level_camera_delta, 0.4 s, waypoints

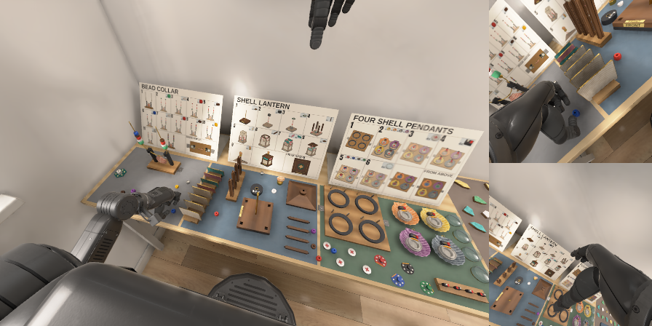R 115 78 348, 0 100 0, 25 0 97, 96, tips 15 -12 123, 21 106 124, 4 106 125, -13 107 122, -28 104 102. L -278 634 310, 0 100 0, -45 0 -89, 13, tips 17 -27 106, 17 -67 108, 7 -44 74, -10 -40 66, -21 -39 59. Base. Head 15 49. Camera 657, 0 76 65, 100 0 0

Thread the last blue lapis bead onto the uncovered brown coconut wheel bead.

R500500500500500500500t500500500 L499529501t501500501i500500500m500500500r500500500l500500500 B500500500 E500500
